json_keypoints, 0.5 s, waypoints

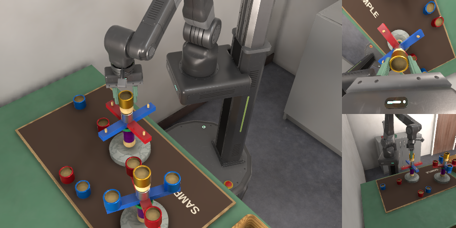R 408 289 274, 0 0 -100, 99 -10 0, 47. Base. Camera 516 1183 1147, -19 -66 -73, -97 26 2
{"arm": {"points": [408.2, 288.9, 394.1, 374.4, 292.2, 274.2, 441.3, 285.3, 274.0]}, "base": [0.0, 0.0, 0.000]}

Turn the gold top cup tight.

{"arm": {"points": [408.3, 288.6, 393.6, 399.5, 316.0, 273.7, 416.7, 261.4, 273.6]}, "base": [-0.5, 0.2, 0.000]}
